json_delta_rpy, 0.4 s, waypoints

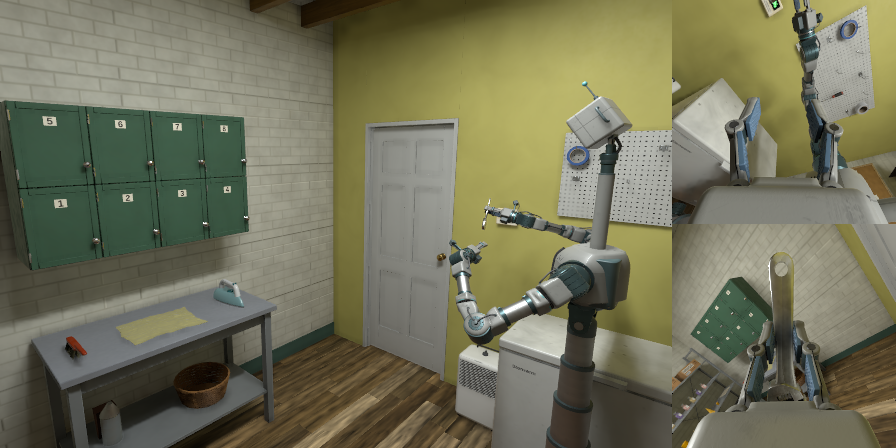R 585 -432 668, 98 3 18, 14 -75 -65, 20. L 434 7 545, 0 -100 0, -49 0 87, 56. Base. Camera -263 1744 1000, 67 -72 -19, -73 -68 0

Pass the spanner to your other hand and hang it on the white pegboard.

{"right": {"position": {"x": -55.1, "y": -137.1, "z": 32.9}, "rotation": {"roll": -5.8, "pitch": 1.3, "yaw": -22.7}, "grip": 0.00}, "left": {"position": {"x": -0.2, "y": 0.4, "z": 0.2}, "rotation": {"roll": -0.1, "pitch": 0.0, "yaw": 0.0}}, "base": {"forward": 0.0, "left": -0.1, "turn_left": 0.0}}
